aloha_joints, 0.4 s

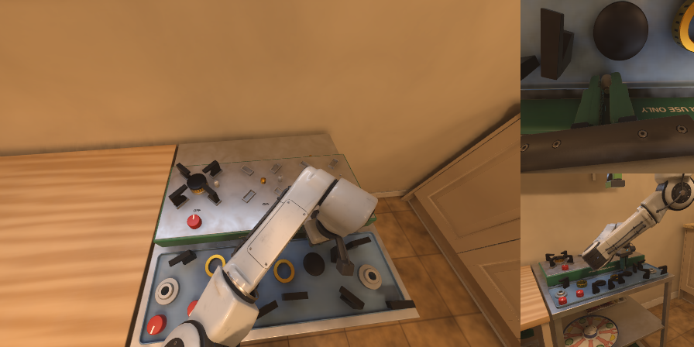R joints 101 -52 -87 115 -54 -104 122, 677 77 816, 0 0 -100, -43 90 1, 13. Torso joints 416. Base. Head 10 54. Camera 514 208 1328, 58 10 -81, 17 -98 0
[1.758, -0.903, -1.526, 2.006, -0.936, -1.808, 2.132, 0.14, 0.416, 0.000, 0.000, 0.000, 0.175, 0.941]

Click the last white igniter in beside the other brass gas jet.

[1.934, -1.011, -1.742, 2.001, -1.108, -1.931, 2.034, 0.00, 0.416, 0.000, 0.000, 0.000, 0.175, 0.941]
